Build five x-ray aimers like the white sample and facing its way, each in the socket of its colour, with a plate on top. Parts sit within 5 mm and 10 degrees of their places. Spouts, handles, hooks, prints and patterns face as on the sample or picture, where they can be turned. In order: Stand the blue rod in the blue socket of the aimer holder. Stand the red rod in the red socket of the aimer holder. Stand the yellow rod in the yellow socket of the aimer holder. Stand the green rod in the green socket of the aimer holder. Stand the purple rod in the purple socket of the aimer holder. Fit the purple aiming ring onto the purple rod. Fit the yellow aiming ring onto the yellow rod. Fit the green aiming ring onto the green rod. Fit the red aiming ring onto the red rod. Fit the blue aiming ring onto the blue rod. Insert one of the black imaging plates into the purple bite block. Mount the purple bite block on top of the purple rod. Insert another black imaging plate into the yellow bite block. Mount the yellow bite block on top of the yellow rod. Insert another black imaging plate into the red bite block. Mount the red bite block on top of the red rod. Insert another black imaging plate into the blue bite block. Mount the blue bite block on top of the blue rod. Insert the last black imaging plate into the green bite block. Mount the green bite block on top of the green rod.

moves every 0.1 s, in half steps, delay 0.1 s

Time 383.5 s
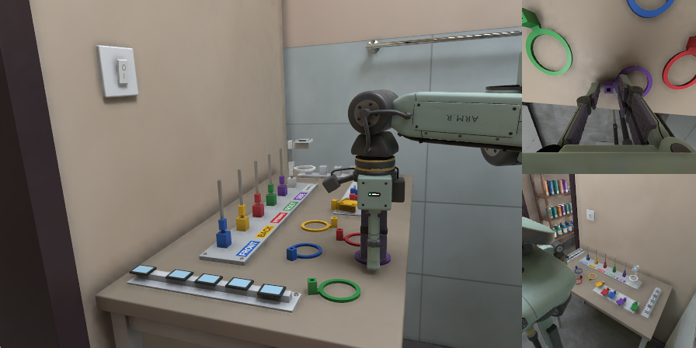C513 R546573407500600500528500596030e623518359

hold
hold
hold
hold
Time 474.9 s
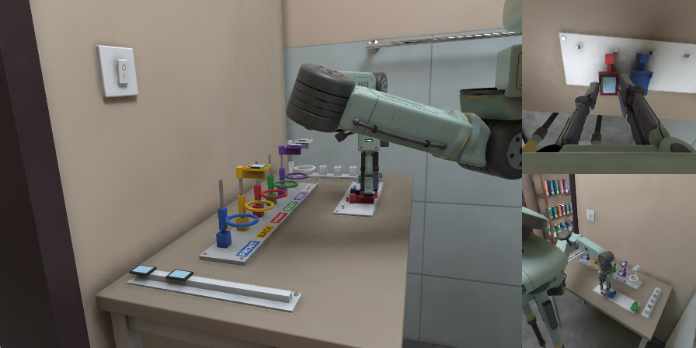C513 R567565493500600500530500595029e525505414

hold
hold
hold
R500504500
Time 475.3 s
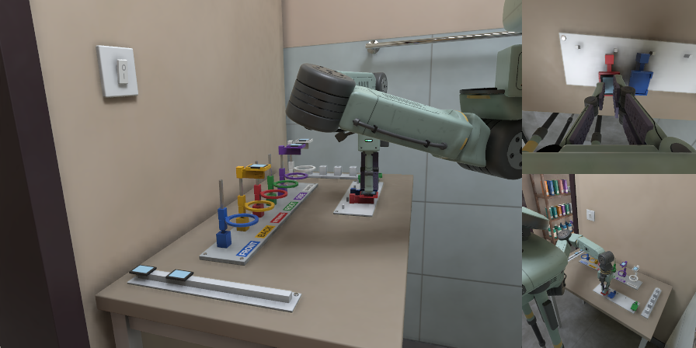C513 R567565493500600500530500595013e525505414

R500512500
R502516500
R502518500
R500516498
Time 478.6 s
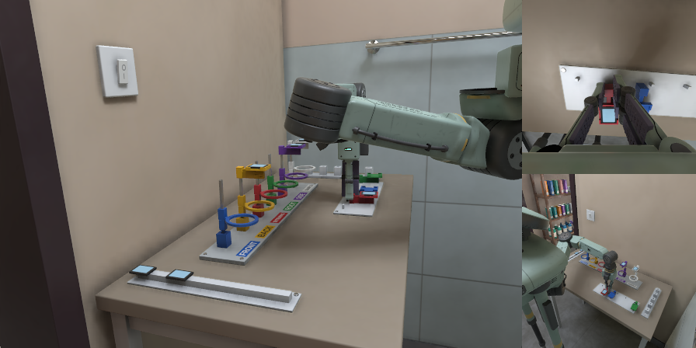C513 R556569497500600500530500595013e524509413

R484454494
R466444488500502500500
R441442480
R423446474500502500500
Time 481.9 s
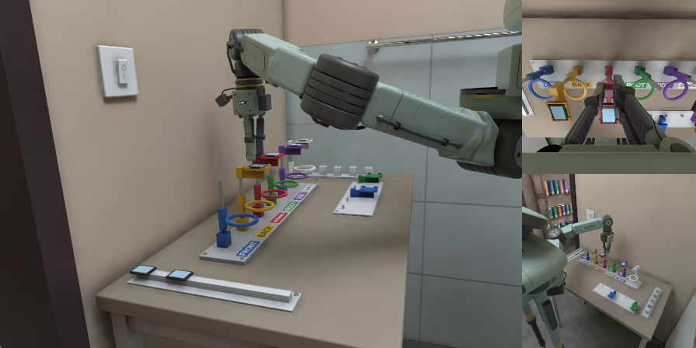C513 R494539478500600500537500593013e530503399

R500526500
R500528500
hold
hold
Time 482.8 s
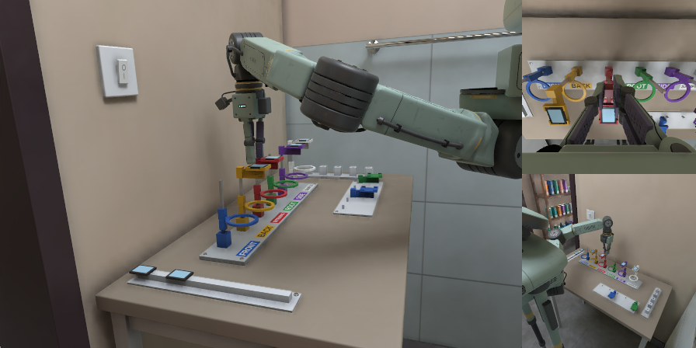C513 R494539478500600500537500593013e530503399

hold
hold
hold
hold
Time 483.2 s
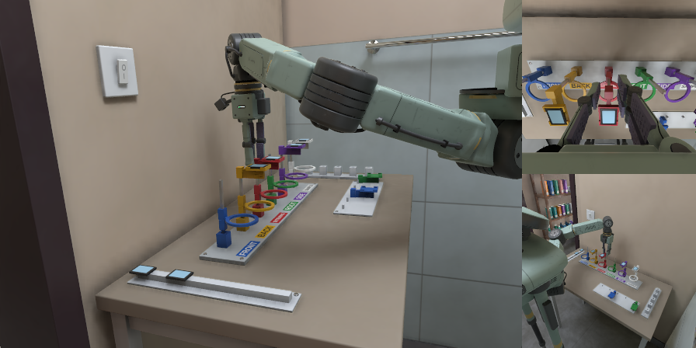C513 R494540478501600500537500593028e530503399

R500498500
R500484500
R499470496500500500515
R493464481
R483466459
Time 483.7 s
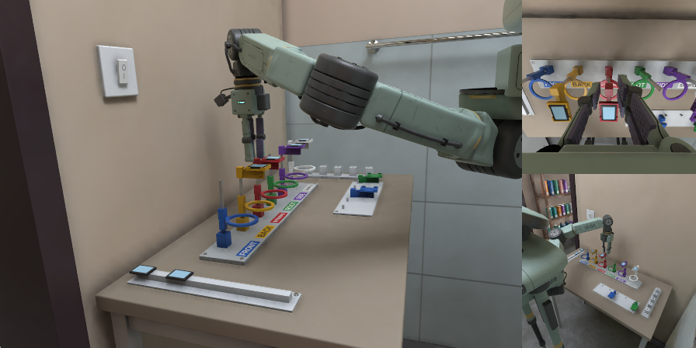C513 R494535478501600500537500593032e530501399

R471476429
R462488409e528492449
R457498397e536484445
R459500397e532494448
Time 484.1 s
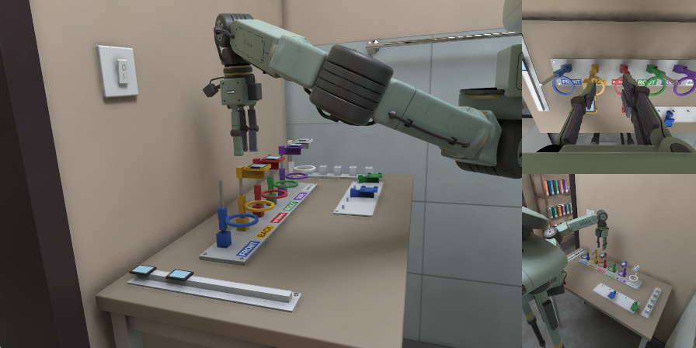C513 R488531464501600500537499593043e534500393

R459502397
R457504397
R457508397499500502500
R460516401
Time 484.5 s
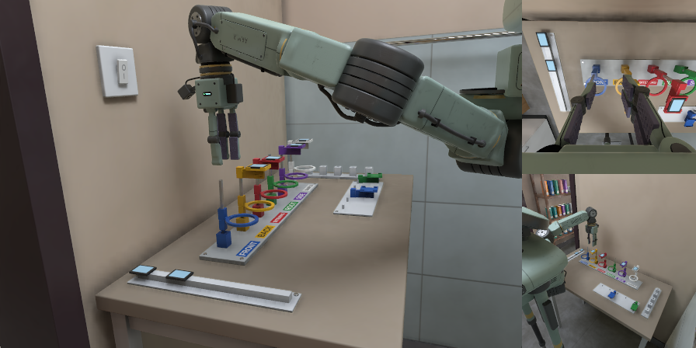C513 R478531439501600501537499593043e541501381

R461528403
R461542405e520506472
R463556412e518508475
R468564424
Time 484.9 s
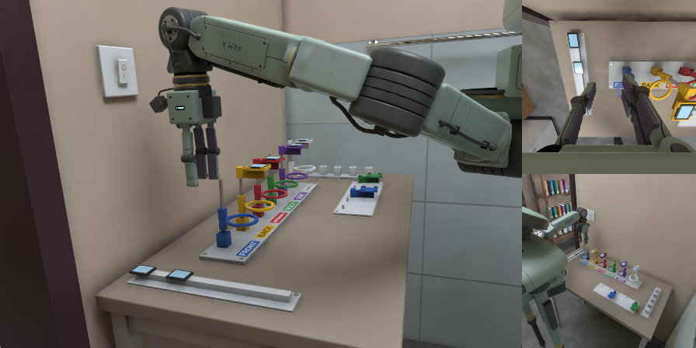C513 R469539418500600500537500593043e545503374

R473580435
R476586448
R484578461
R489564472
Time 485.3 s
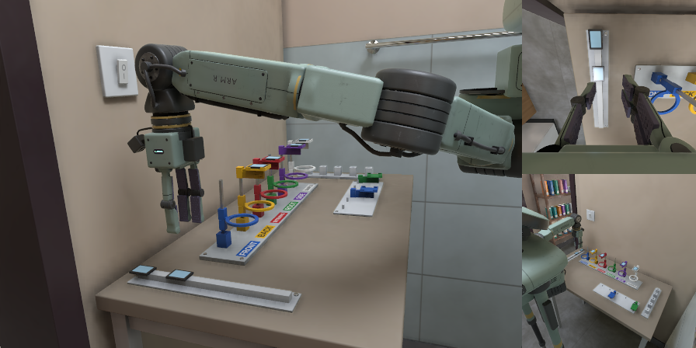C513 R464556405500600500537500593043e545512370

R492544484
R496526493
R499516496
R501508498
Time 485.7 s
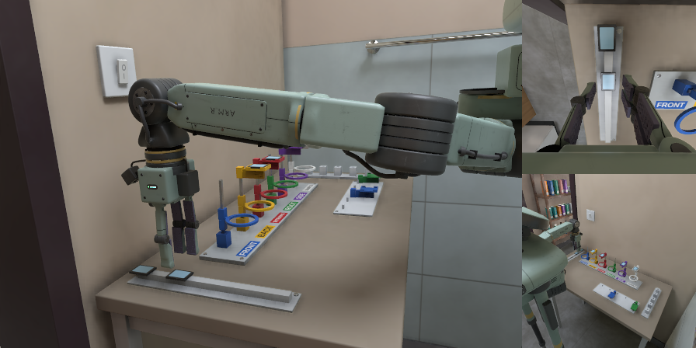C513 R462564401500600500537500593043e546516369

R502504500
hold
hold
hold
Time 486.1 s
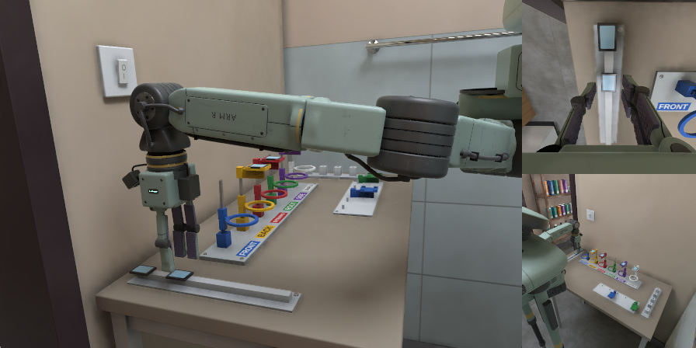C513 R462565401500600500537500593043e546516368

R502512500
R502524500
R500526500
R498518500
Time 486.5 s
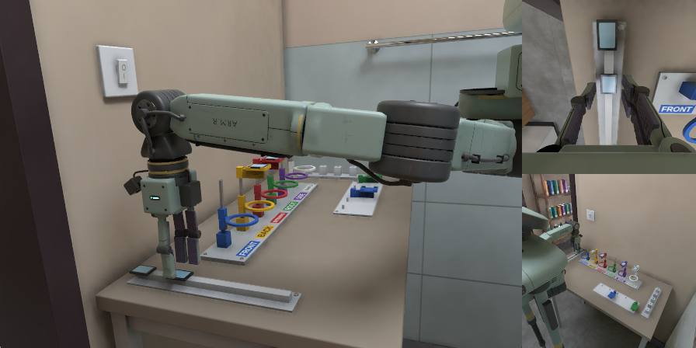C513 R463569401500600500537500593043e546518368

R500512500
R500508500
hold
hold
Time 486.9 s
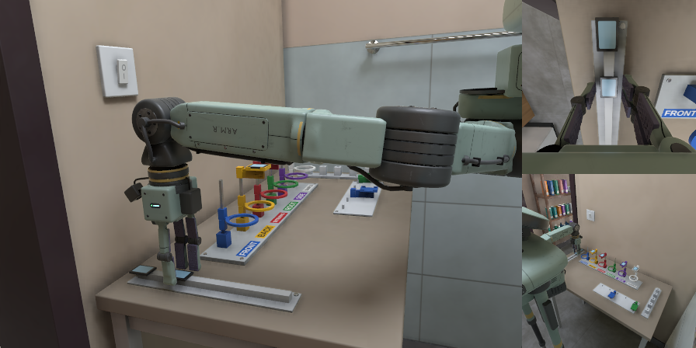C513 R463571401500600500537500593043e546519368

R500500500500500500482
hold
hold
hold
hold
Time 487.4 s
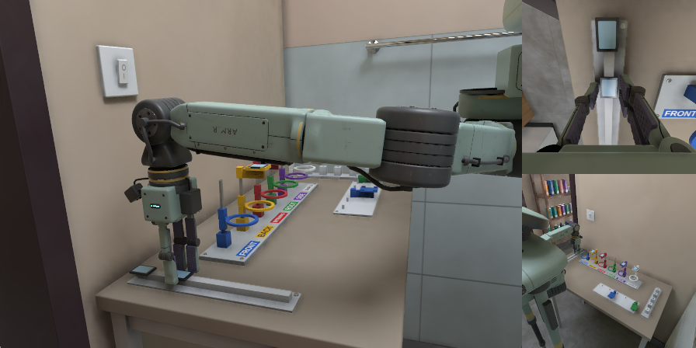C513 R463571401500600500537500593029e546519368

hold
hold
hold
R500484500
R504470501
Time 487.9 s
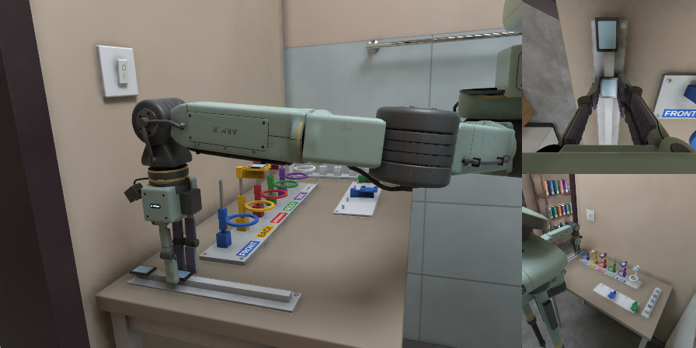C513 R463570401500600500537500593028e546518368

R530462505
R561462505
R584466507
R600474512
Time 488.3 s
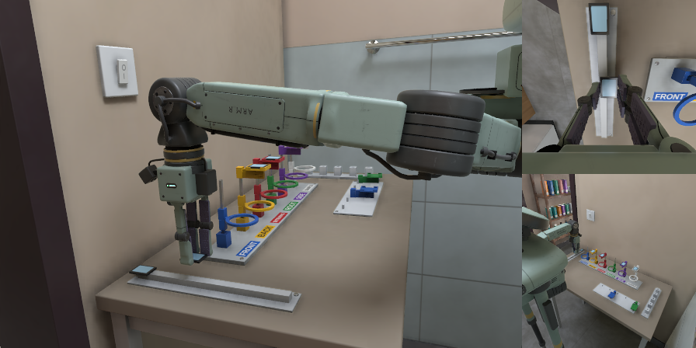C513 R474562402499600500537501593028e554514362

R606482520
R607484530
R600488543
R596492554
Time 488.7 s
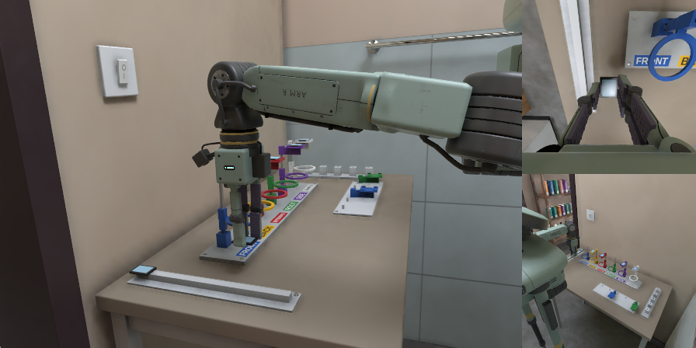C513 R496558409499600500537501593028e567511354

R587494564
R580496572e504496499
R577500582e491492506
R570504589
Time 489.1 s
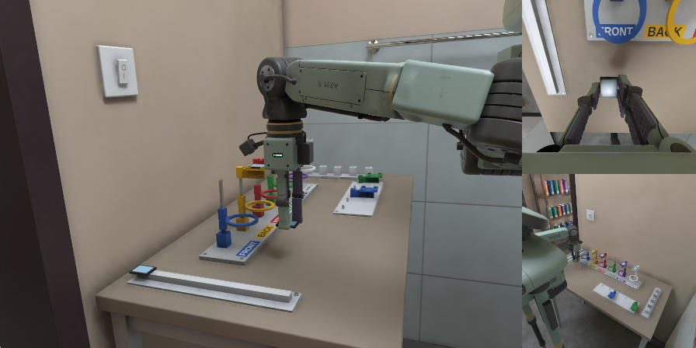C513 R514557424499600499537501593028e569508353

R565504591
R561504592
R561504592502498500500
R561504592
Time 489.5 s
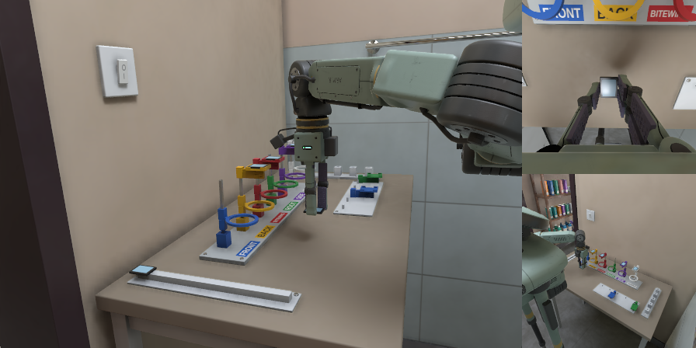C513 R528558443499600499536501593028e562503360

R561504592e445478551
R561504594e427504560
R561504592e425504569
R561506592e424504581
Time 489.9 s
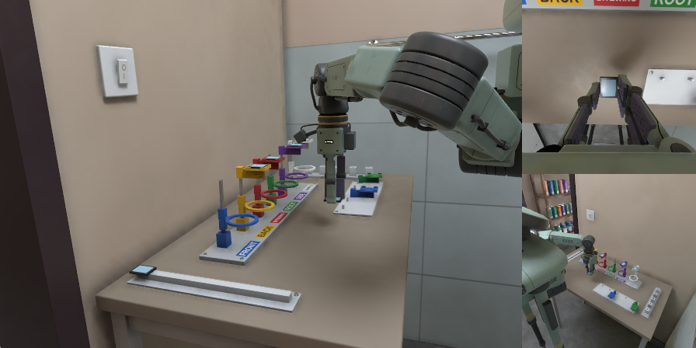C513 R541559463499600500536501593028e547500373

R560504590e426506591
R561504592e433498602
R561504592e436506611
R561506592e447502617
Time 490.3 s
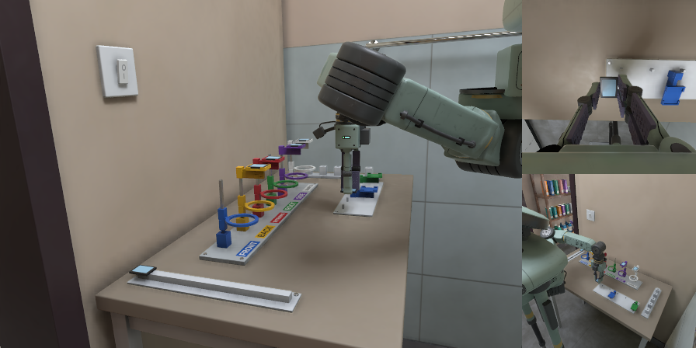C513 R554560483499600499536501593028e532500396

R560506590501498498500e457508621
R557504585e464516619
R547504571502500500500e480506600
R538506558e493494578
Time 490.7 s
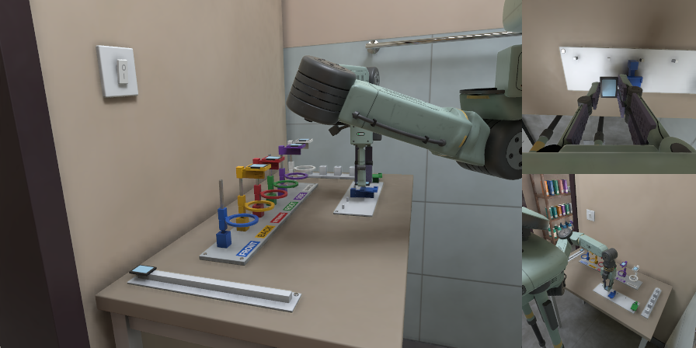C513 R567561501500600499535501594028e525502421

R526506539e498494550
R516508521
R506508509
R502506501
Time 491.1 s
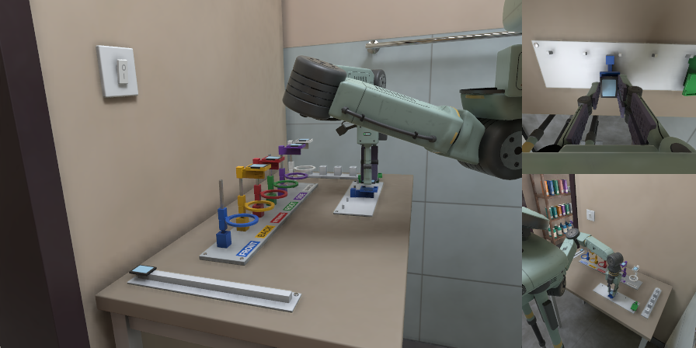C513 R571563506500600500535500594028e525501428

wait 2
R500500500
hold
R500502500
R500508500
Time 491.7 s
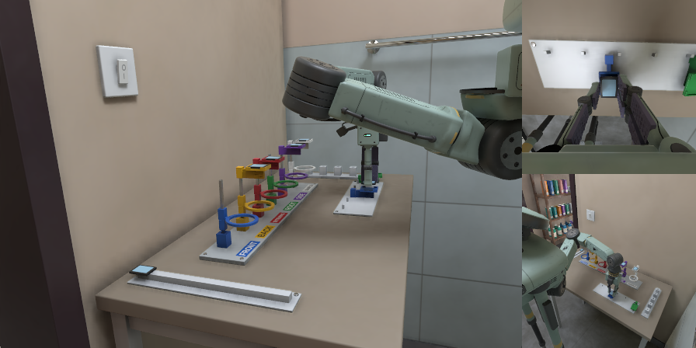C513 R571563507500600500535500594028e524501429

R500514500
R502512500
R502508500
hold
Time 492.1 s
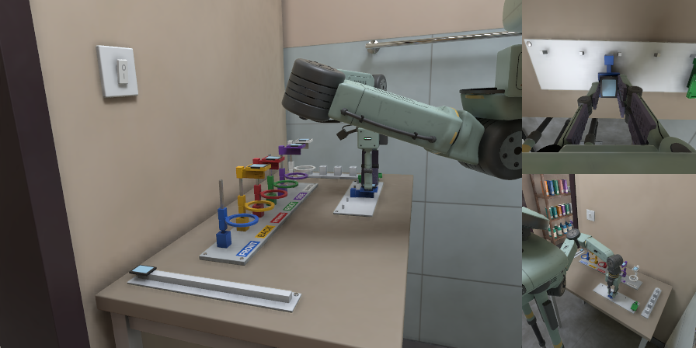C513 R571566506500600500535500594028e524502429

hold
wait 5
R500500500500500500510
R500500500500500500506
hold
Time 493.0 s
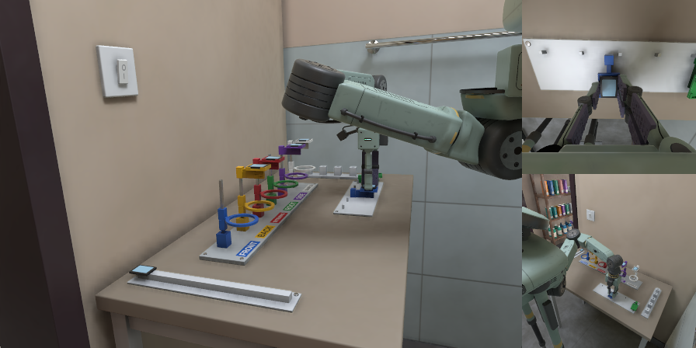C513 R571566506500600500535500594029e524502429

hold
R500498500
R500492500
R500490500
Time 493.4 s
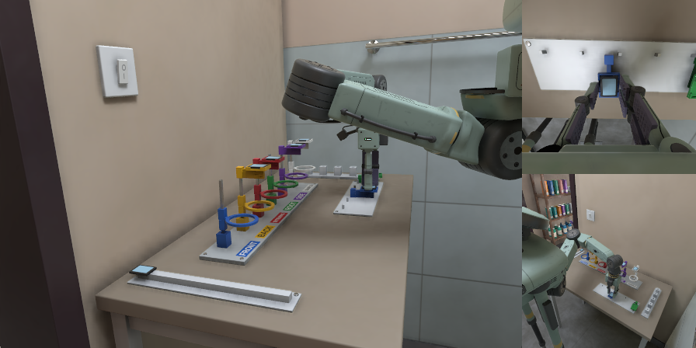C513 R571566506500600500535500594034e524502429

hold
hold
hold
R500500500500500500479
hold
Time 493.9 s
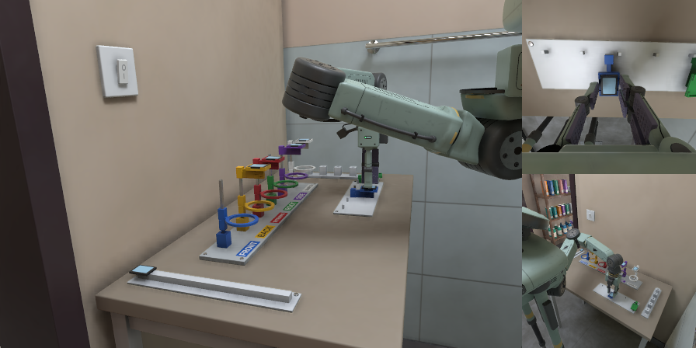C513 R571565506500600500535500594034e524501429

hold
hold
hold
hold
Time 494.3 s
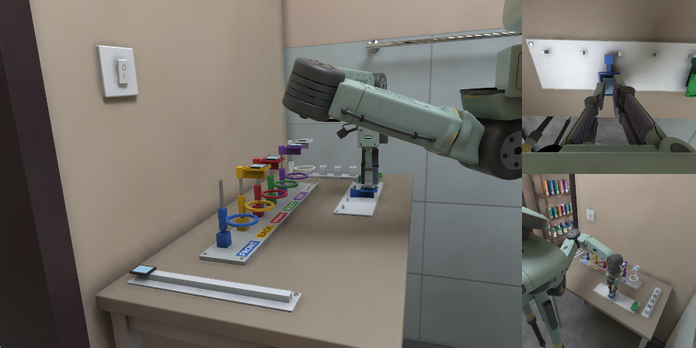C513 R571565506500600500535500594013e524501429

R502504500
R502512500
R500518500
R498520500
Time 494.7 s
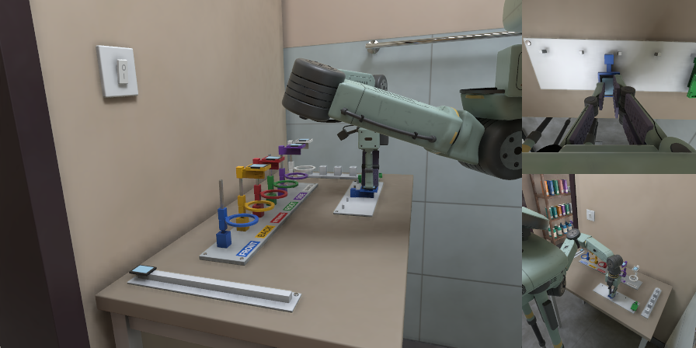C513 R571566506500600500535500594013e524502429

R498518499
hold
hold
R500506498
R496492501498500500514
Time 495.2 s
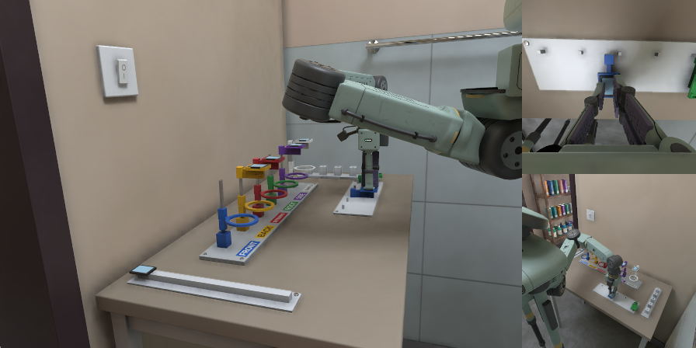C513 R571566506500600500535500594013e524502429

R486480503
R473474509
R458482515
R451494519
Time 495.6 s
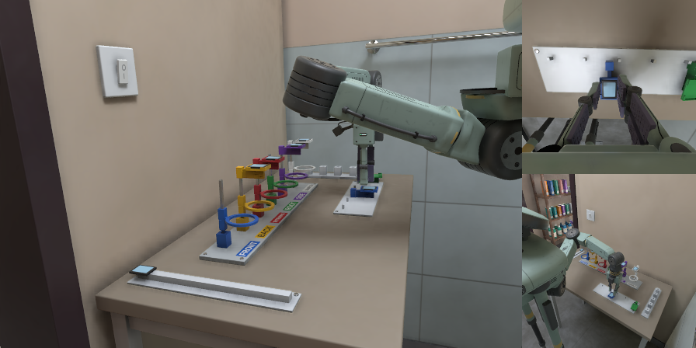C513 R566562508500600500535500594028e524501428

R458500515
R474502511
R489504505
R498506500
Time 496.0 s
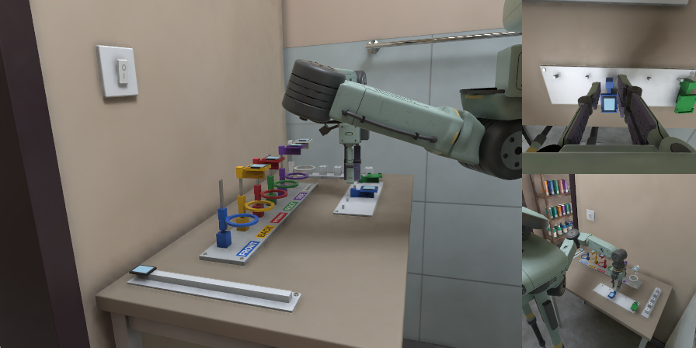C513 R560562511500600500535500594027e524502428

R502504500
hold
hold
hold
R500516500
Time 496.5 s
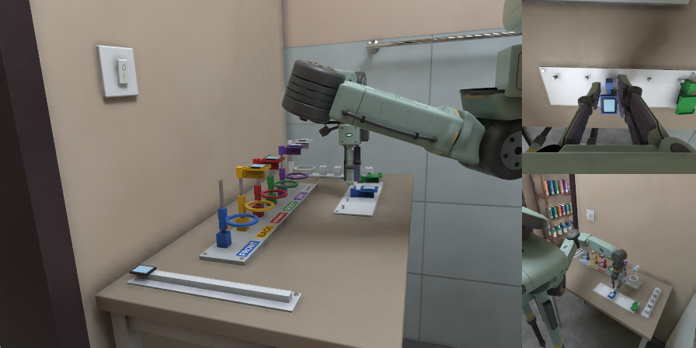C513 R560563511500600500535500594027e524502428

R500530500
R502532500e492522502
R500524502500500500473
R500516500
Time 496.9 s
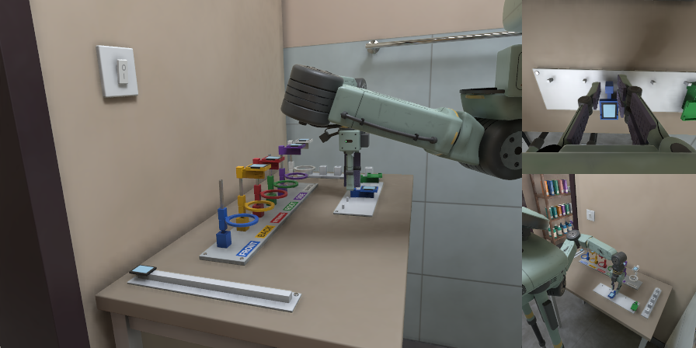C513 R560569511500600500535500594027e523506429

R500508500
hold
hold
hold
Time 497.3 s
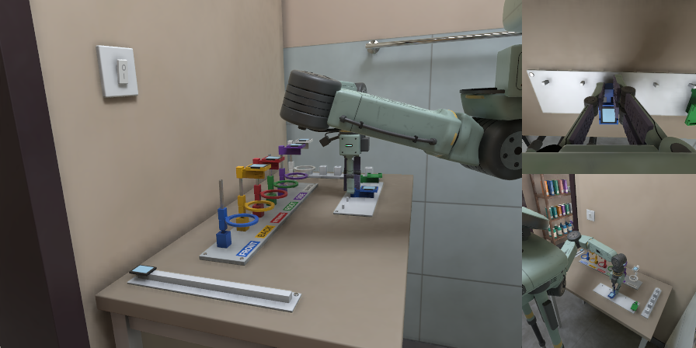C513 R560570511500600500535501594014e523506429

hold
hold
R500486500
R498470499
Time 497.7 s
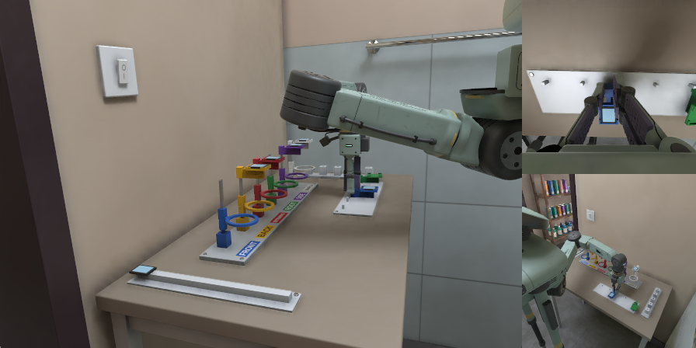C513 R560570511500600500535500594013e523506429

R488454486
R474444472
R457444453
R443444438
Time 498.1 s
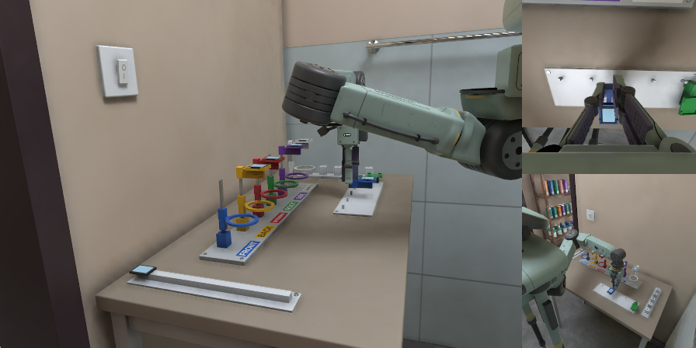C513 R556559507500600500535500594013e525502420

R435448430
R434450428
R437454430e518512427
R435452430
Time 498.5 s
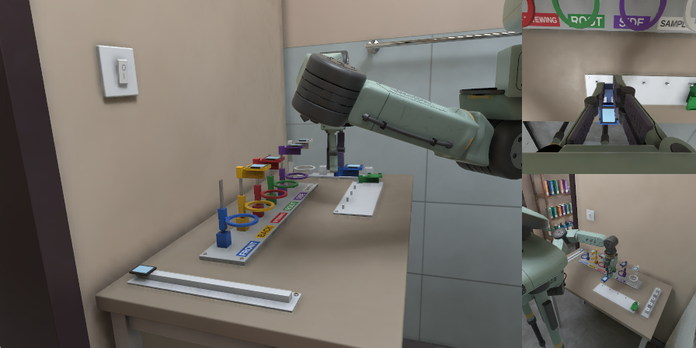C513 R542548492500600500535500594013e529503401

R435452430
R435452430498502500500e535484442
R432454429e541474442
R430456429e535482452
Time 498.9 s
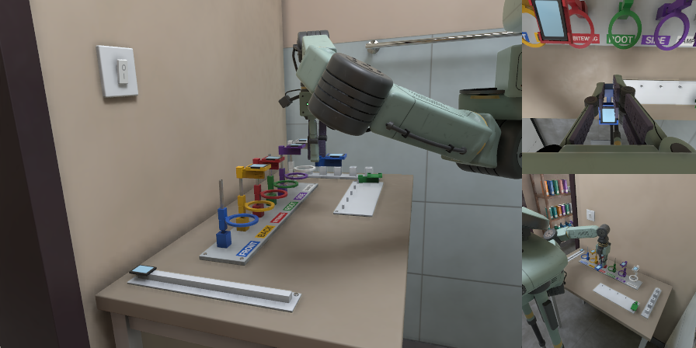C513 R528538476500600500536500593013e536501388

R428462428500500500500e529492460
R426468430e534478464
R424474431e532478471
R421480432
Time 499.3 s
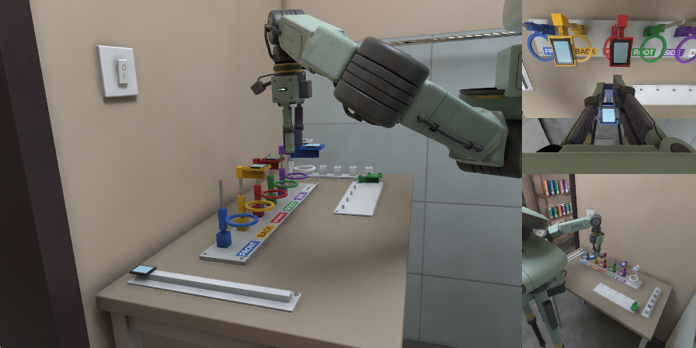C513 R514530462501600501536499593013e541499381

R417490433
R417498435498502500500e508496492
R418504438e510486498
R421508442e502494501
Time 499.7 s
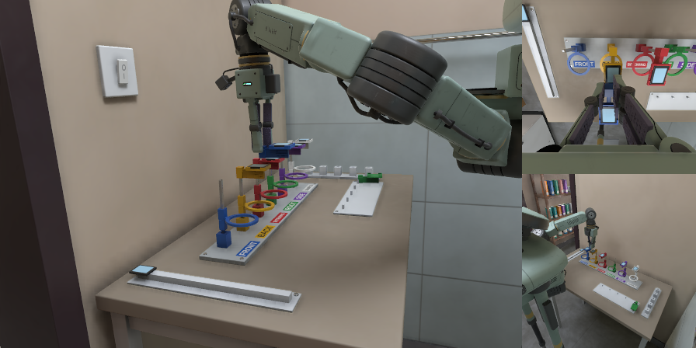C513 R494528446502600500537499593013e545497378

R432510451
R443512461
R462510475
R478508487
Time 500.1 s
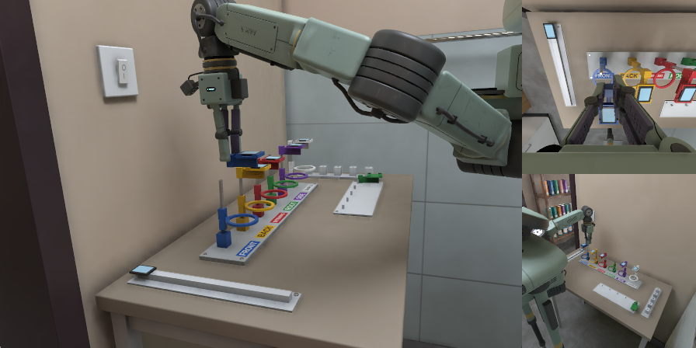C513 R481530436501600500537499593013e543499379

R491508496
R500508498
R502504500
hold
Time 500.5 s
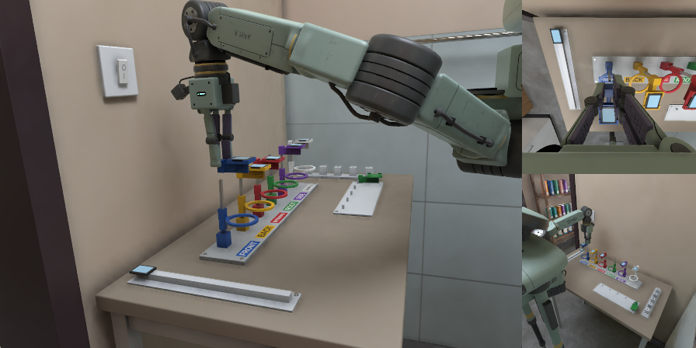C513 R479531434501600500537500593013e543499378

hold
R497506503500498500500
R491514504500496500500
R493516504
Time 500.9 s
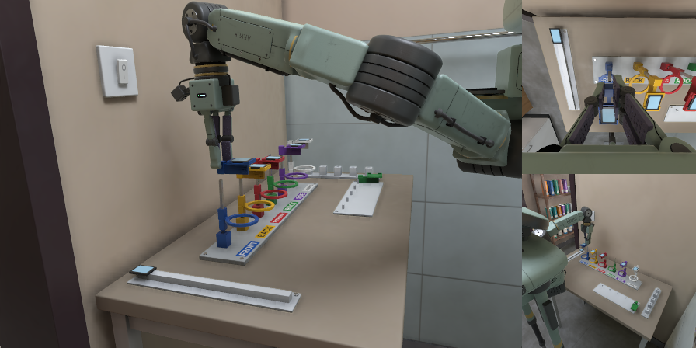C513 R478532435501600500536500593013e543500379

R497516503
R498514500
R498516500
R498518499
